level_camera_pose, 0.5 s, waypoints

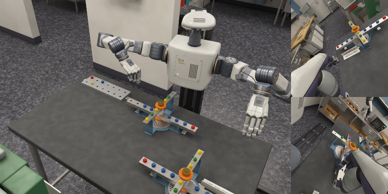R -49 827 1211, 1 100 -2, 79 -2 -61, 16, tips 15 25 124, 15 68 126, 7 43 74, -10 41 66, -22 39 59. L 441 759 797, 0 100 0, 41 0 91, 96, tips 15 12 123, 21 -106 124, 4 -106 125, -13 -107 122, -28 -104 102. Base. Camera 971, 1 61 79, 100 -2 0
R488707553501600498579498439016t500500500i500500500m500500500r500500500l500500500 L610690449500600500541500591096t500500500i500500500m500500500r500500500l500500500 B500500500

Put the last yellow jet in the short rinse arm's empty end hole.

R458713569501600499579498439015l500501500
